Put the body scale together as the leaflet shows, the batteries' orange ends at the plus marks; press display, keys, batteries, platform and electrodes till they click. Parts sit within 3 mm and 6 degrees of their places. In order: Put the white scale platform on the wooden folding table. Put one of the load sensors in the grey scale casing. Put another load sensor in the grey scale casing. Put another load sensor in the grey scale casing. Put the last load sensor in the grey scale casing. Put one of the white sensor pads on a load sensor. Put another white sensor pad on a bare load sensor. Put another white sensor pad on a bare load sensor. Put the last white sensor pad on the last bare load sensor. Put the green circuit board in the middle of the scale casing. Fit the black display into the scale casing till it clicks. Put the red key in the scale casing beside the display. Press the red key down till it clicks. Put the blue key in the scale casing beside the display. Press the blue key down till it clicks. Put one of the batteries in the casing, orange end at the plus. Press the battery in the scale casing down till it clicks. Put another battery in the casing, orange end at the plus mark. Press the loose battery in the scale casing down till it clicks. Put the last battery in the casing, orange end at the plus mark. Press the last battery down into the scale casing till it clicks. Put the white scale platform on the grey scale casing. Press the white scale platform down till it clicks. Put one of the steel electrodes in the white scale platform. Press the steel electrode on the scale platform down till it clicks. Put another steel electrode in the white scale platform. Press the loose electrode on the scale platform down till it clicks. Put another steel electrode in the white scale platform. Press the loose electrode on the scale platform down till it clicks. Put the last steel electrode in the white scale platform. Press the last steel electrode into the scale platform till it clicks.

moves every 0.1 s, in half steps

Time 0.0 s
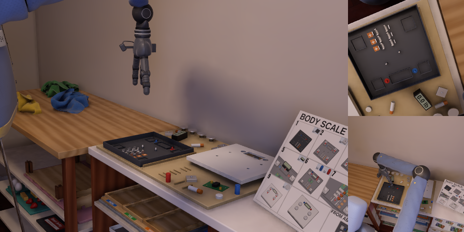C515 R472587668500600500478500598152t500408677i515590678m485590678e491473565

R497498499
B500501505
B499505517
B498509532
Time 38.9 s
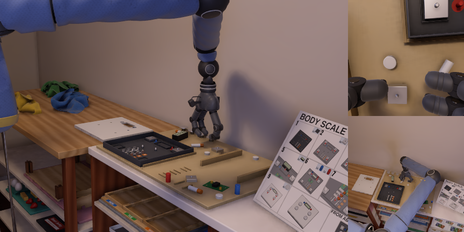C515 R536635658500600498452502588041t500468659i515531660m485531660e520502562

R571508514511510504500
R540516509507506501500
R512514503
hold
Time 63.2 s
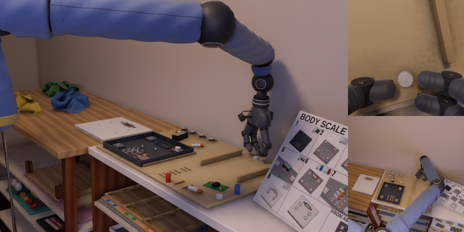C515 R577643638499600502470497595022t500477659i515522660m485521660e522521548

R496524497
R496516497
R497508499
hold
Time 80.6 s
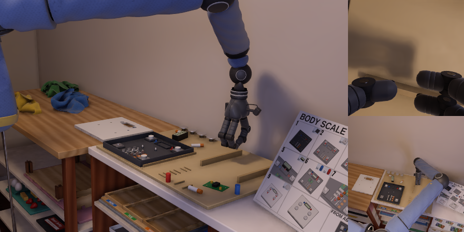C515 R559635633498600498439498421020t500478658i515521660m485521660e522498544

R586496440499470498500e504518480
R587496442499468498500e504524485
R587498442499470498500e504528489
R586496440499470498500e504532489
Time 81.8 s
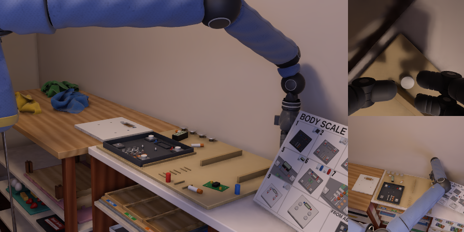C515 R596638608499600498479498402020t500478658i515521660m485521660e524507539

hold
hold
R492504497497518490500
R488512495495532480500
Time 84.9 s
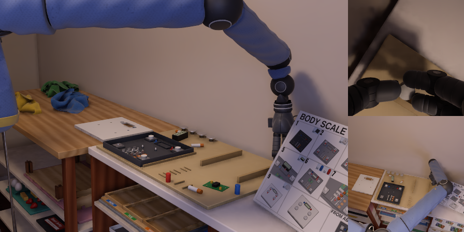C515 R594637607509599494462498408006t500483659i515506659m485518661e524507534

R444422523500498500500
R414450533498496501500e497468495
R398480537498496501500
R393492541499496503500
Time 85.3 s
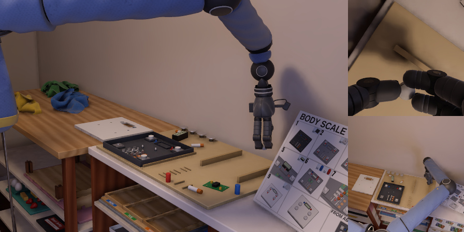C515 R579628613510599494464498407006t500483659i515506659m485518661e523499529

R393498541499496503500
R391498542
R391498542500496500500
R389498541e500500522
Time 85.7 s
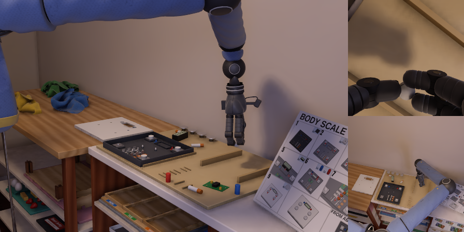C515 R554628622510599494467498406006t500483659i515506659m485518661e523499530

R392498539499496503500e499498530
R393496541499496503500e499502534
R393498541e499506534
R392496539501496502500e498504537
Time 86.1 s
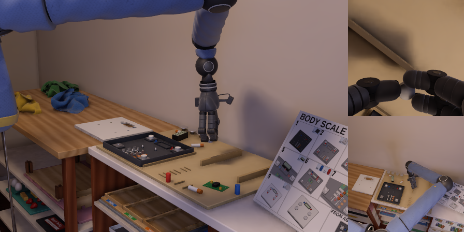C515 R532628631510599495469498405006t500483659i515506659m485518661e523498536

R391498538e497504539
R394498538501496502500
R392498539499496503500
R391498542498496501500m500496498
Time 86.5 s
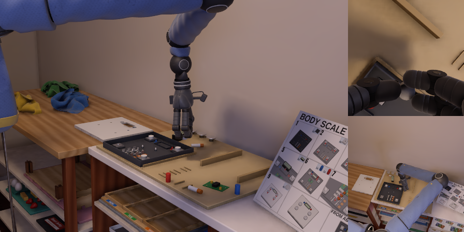C515 R510628639510599495472498404006t500483659i515506659m485518661e522498546

R391498542
R392498539500496500500e484484572
R392498539501496502500e477464580
R394496538501496502500e476478579
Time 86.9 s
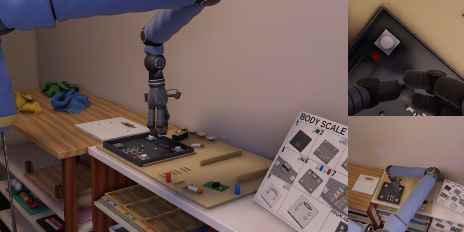C515 R487628648510599495474498403006t500483659i515506659m485518661e518494562

R392496539499496503500
R394498538
R392498539500496500500
R394500538500496500500
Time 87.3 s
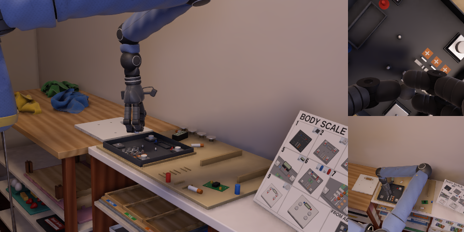C515 R465628656510599495477498403006t500483659i515506659m485518661e513495579

R399512538500496500500e469518578
R409526533e467526574
R441536520501498502500e477532549
R473538509
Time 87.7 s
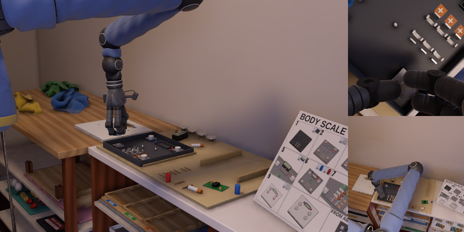C515 R451633662510599495478498402006t500483659i515506659m485518661e506499595

R494524501
hold
R498498501500500500500
hold
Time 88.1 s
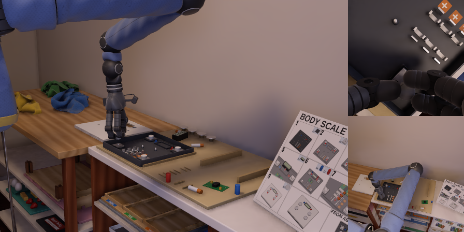C515 R450637662509599496479498402006t500483659i515506659m485518661e506502595

R496500502
R497512504
R498526505
R497530504499500498500
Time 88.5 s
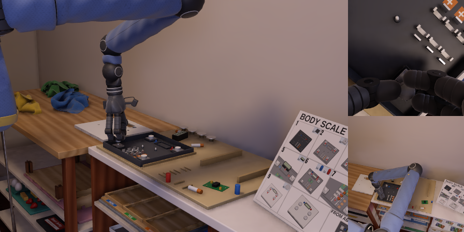C515 R450641663509599495478497402006t500483659i515506659m485518661e506504596

R496522502t500501499
R496510502t500501500m500499499
Rt500499500i500501500m500501500
R497498499t500498500i500503500m500503500
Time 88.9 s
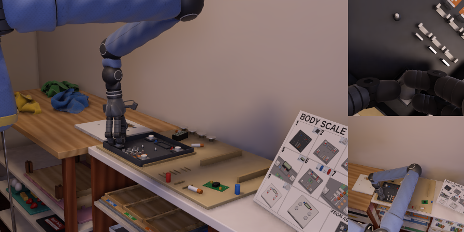C515 R450643663510599495478497402007t500482659i515506659m485518660e505507598

Rt500496500i500504500m500504500
Ri500512501
Ri500511501m500500499
Rm500499500
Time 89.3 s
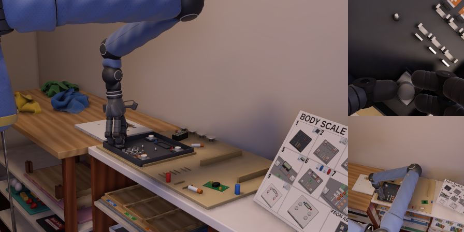C515 R450643663510599495478497402017t500479659i515517660m485521660e505507598

hold
Ri500502500m500499500
hold
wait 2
R501468497
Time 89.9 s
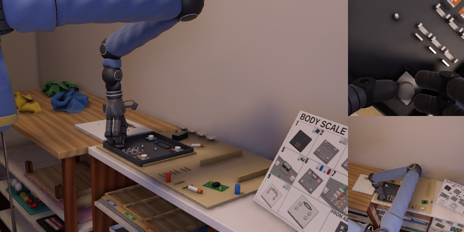C515 R450643663510599495478497402018t500478659i515520660m485520660e505507598

R508444489500496500500t500499500i500501500m500501500
R533448464500488500500
R557474434499482503500e541470411
R572488420497478504500i500501500
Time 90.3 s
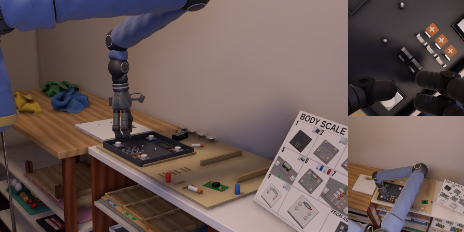C515 R459634653509599496488497401020t500478659i515520660m485521660e511499586

R576496418497478504500
R575498421497478504500
R572498420497476504500e535490385
R574496419499476503500e528488384
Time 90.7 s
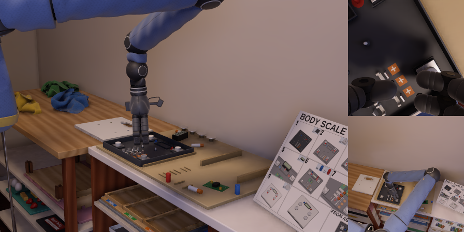C515 R473634638507600496503496400020t500478659i515521660m485521660e519496563

R574496419499478503500e522490385
R574498419499478503500e517496385
R576498418499476503500e513496385
R577498420498476501500
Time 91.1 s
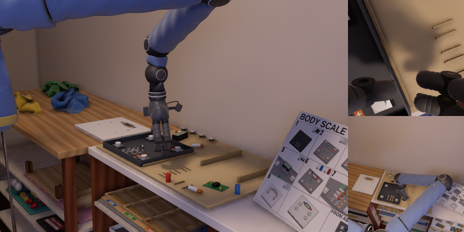C515 R491634619505600497523496403020t500478659i515521660m485521660e522494538

R574498419498478501500
R574496419499478503500
R574496419499476503500e496526377
R574496419498476501500e492530379
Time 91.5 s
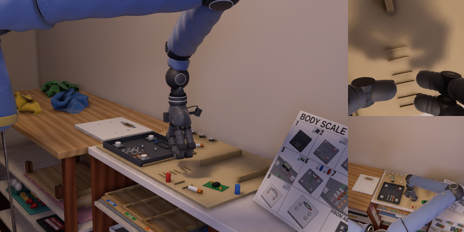C515 R508634601503600498539497408020t500478659i515521660m485521660e522496513

R576498418498476501500e487518395
R575496421499478503500e483504406
R573498422499478503500e481504411
R573498422500478500500e478520410
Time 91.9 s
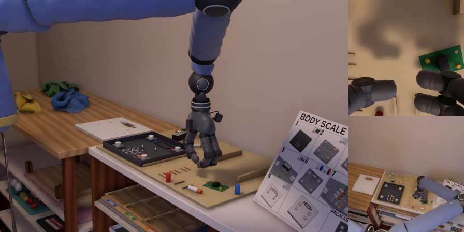C515 R524634584501600498555498416020t500478659i515521660m485521660e519498492

R569498426500478500500e478532419
R549508445500484500500e485528447
R527516469499492498500
R508514489499496498500
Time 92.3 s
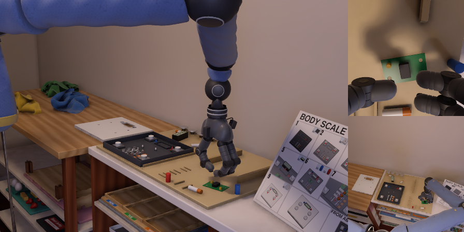C515 R533636574501600499562498422020t500478659i515521660m485521660e515502480

hold
R496496502
hold
hold
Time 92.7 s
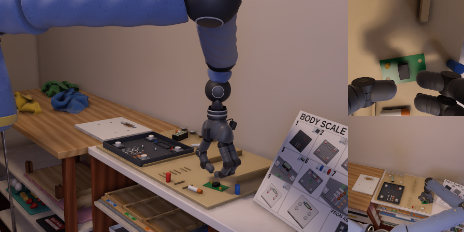C515 R534637574501600499563498422020t500478659i515521660m485521660e515503480

hold
R496514502
R495528503
R492532502
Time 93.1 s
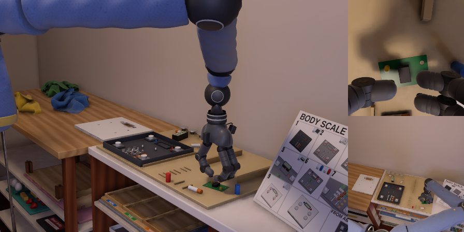C515 R533641574501600498563498422020t500478659i515521660m485521660e516504481

R494526501500502500500
R496520502
R498516501
hold
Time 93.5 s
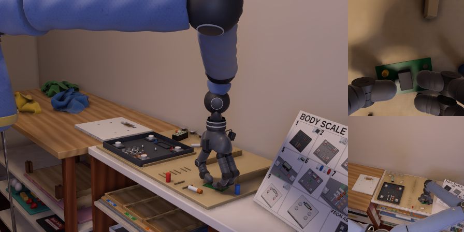C515 R533646574501600498562498422020t500478659i515521660m485521660e516507482

hold
hold
Rt500505500i500495500m500495500
hold
Rt500505500i500495500m500495500
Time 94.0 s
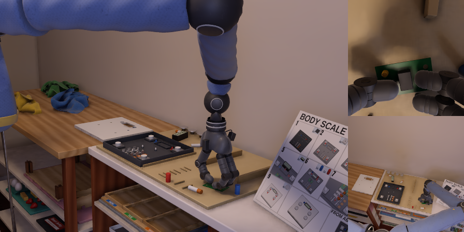C515 R533646574501600498562498422016t500480659i515519660m485519660e516507482

Rt500504500i500495500m500495500
Rt500503500i500495500m500495500
Rt500503500i500495500m500495500
Rt500498500i500500499m500495500
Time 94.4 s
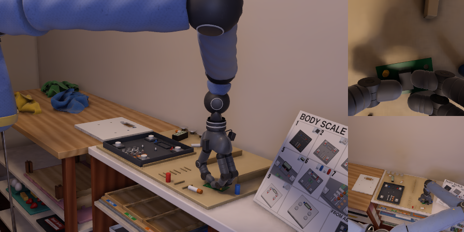C515 R533646574501600498562498422007t500484659i515515661m485513660e516507482

Ri500500499m500495500
Rt500502498i500497498m500499499
Rt500505498i500496499m500499499
Ri500496499m500500499
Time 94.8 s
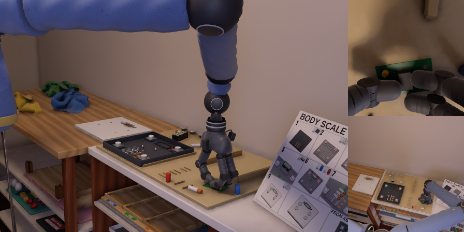C515 R533646574501600498562498422005t500484659i515514661m485509660e516507482

hold
Ri500495498
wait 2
R497482499
R495464503
R484446521
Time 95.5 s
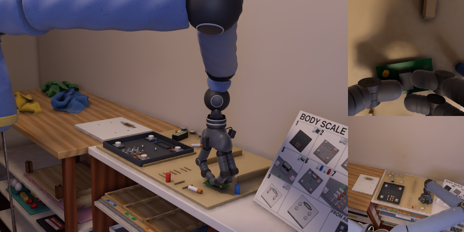C515 R533643574501600499562498422005t500484659i515515661m485509659e516506481

R469440542498504501500e508476530
R454458565498506501500e516478555
R442482582500506500500e520492577
R437496589500506500500
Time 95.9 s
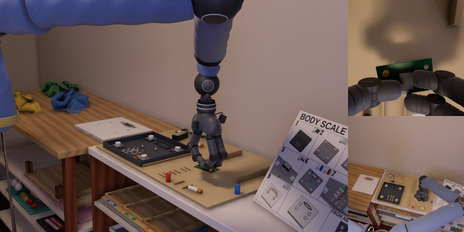C515 R524635587501600498560498420005t500484659i515515661m485509659e519501491

R437498589500508500500
R437498589500508500500
R437496589500508500500e514502593
R435496590501508502500e511502595
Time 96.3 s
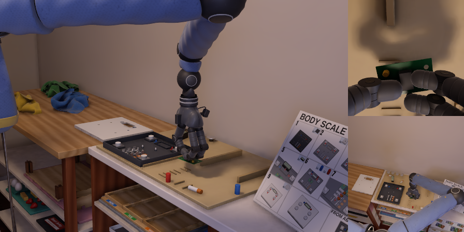C515 R512635606502600498555497416005t500484659i515515661m485509659e523502511

R435498590501508502500e507506597
R437498589500506500500
R438496591500506500500
R437498589500508500500
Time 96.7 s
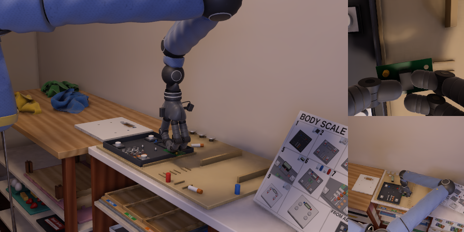C515 R500635623501600497551497414005t500484659i515515661m485509659e524503533

R437496589502508499500e493510595
R438496586502508499500e489506592
R435496590503508501500e483506597
R438498586501506502500e480516595
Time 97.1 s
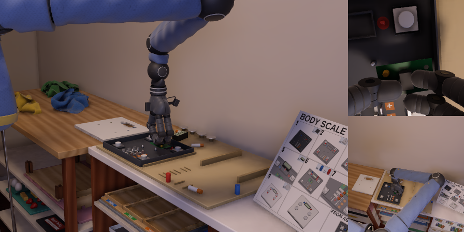C515 R486635644501600498545498411005t500484659i515515661m485509659e521504555

R442498582500506500500e479516588
R457508559
R476518532502502499500
R489514510
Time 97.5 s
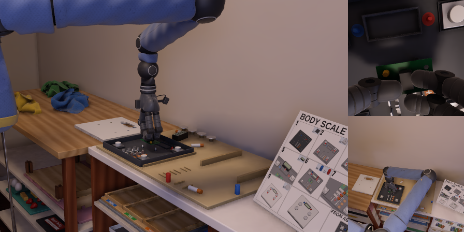C515 R477637657501600497542497409005t500484659i515515661m485509659e518507569

hold
hold
R495510504t500503499i500494497
R495524507499498498500
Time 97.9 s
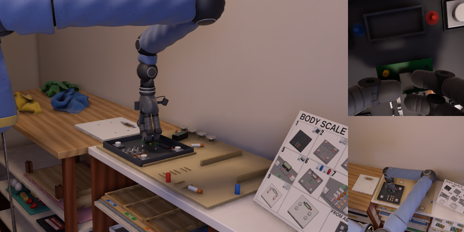C515 R477639657501600498542498409005t500484659i515515661m485509659e517508570

R495528504
R496522502t500502499i500496498
R497510499t500501499i500499499
Rt500499500i500501500m500501500
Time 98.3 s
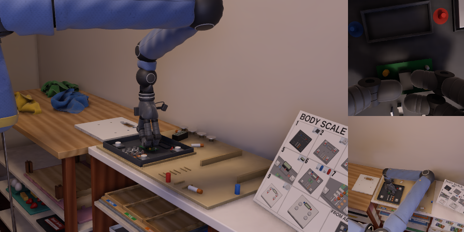C515 R477644658501600497543497410005t500484660i515514661m485509659e517511572

Rt500498500i500503500m500503500
Rt500496500i500504500m500504500
R498498501m500508500
Rt500498499
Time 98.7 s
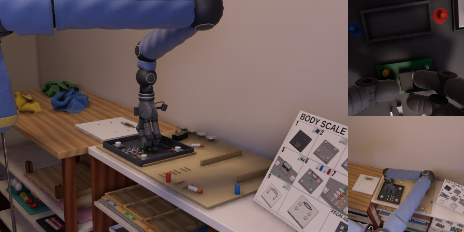C515 R477643658502600498543497410010t500481660i515517661m485512659e517511572

Ri500501499
Ri500500499
Rm500501501
hold
hold
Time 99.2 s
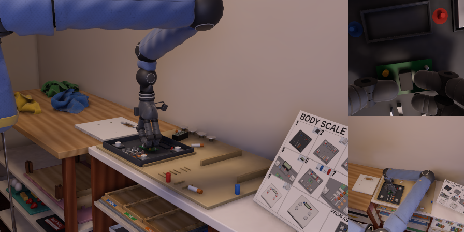C515 R477644658502600498543497410015t500480659i515518660m485518660e517511572

R499468503
R504440507500498500500t500496500i500504500m500504500
R524432531500488500500t500490500i500510500m500511500
R543446557500478500500e487458529
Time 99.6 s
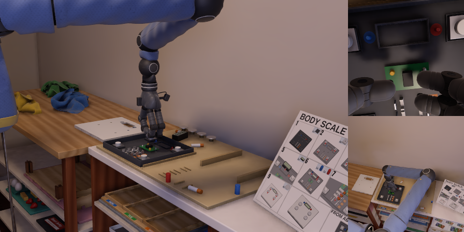C515 R480633662502600498548498412027t500474659i515524660m485524660e517506572

R562468577498470501500e481472547
R567490583498468501500i500503500e478490555
R570498584500468500500
R571496586502468499500
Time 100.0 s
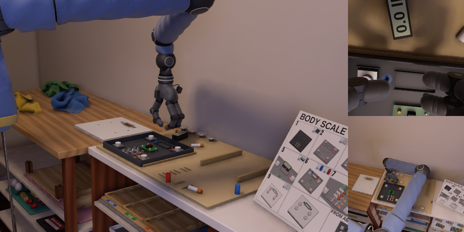C515 R494631677501600497565497424036t500470659i515528660m485529660e512501582

R570496584502466499500
R562498577504470498500
R546508558503478496500
R524518531501488497500
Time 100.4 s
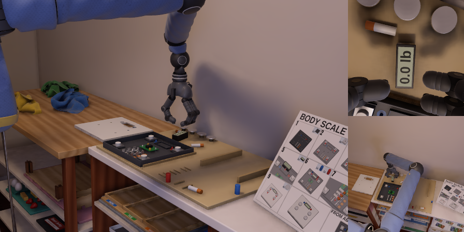C515 R508632694501600498580498440036t500470659i515528660m485529660e507501594

R508514512501494497500
hold
R497498499
hold
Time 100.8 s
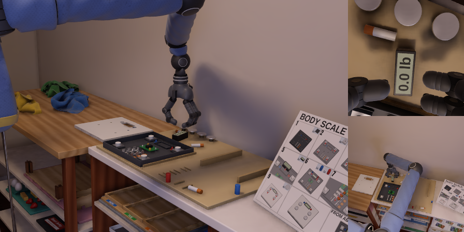C515 R509634694502600498581498442036t500470659i515528660m485529660e506502596

R496500502
R497514504
R499530503500502500500
R498534501
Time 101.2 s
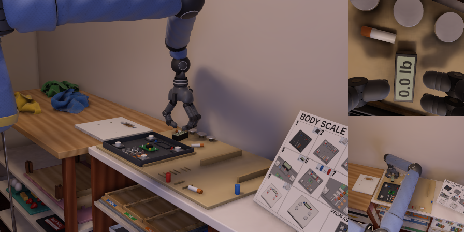C515 R509638695502600498581498441036t500470659i515528660m485529660e506505597

R496526502
R496518502
R497514499
R497508499
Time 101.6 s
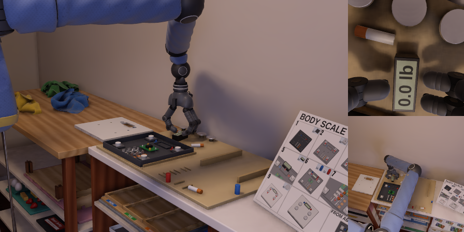C515 R509642695502600498581498441036t500470659i515528660m485529660e505508598

hold
hold
Rt500506500i500496500m500495500
Rt500513500i500488500m500488500
Ri500488500m500488500
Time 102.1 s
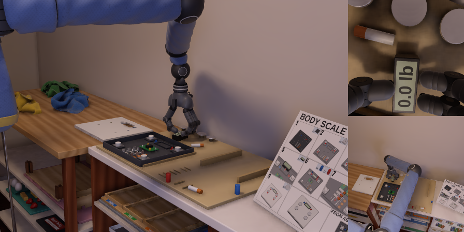C515 R509643695502600498581498441023t500477659i515523661m485523661e505509598

Rt500499499i500500499m500500499
Rt500501498i500500498m500499498
Rt500501497m500500498
Rt500503499i500498499m500498499
hold
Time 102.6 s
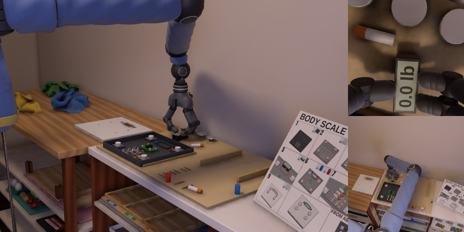C515 R509643695502600498581498441023t500477658i515522659m485522660e505509598

hold
R497482499
R496464497500504500500t500503498i500497499m500497499
R490446489500522500500t500504498
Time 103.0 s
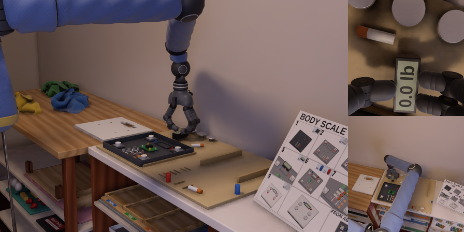C515 R509640695502600498580498440022t500477658i515522659m485522660e506507597

R482442477500544500500m500496499
R478458469503566501500t500505498i500496499
R474484461501580502500
R474500457499584503500t500506497i500495498m500495498e521530461
